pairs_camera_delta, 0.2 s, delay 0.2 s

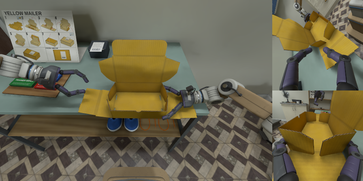R 119 50 588, -98 12 17, 2 -78 62, 126, tips 0 -90 137, 0 88 138. L -224 -21 519, 86 26 45, -35 93 14, 30, tips 0 24 146, 0 -23 147. Base. Head 0 50. Camera 516, 0 -64 -77

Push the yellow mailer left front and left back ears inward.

R: position x=+0 y=+0 z=+0 rotation rx=+0.0 ry=+0.0 rz=+0.1 thumb thumb_x=+0 thumb_y=+2 thumb_z=+1 index index_x=+0 index_y=-2 index_z=+1 | L: position x=+22 y=+13 z=+12 rotation rx=-24.2 ry=-10.7 rz=-8.6 index index_x=+0 index_y=+0 index_z=+0 | base forward=+0 left=+0 turn_left=+0.0
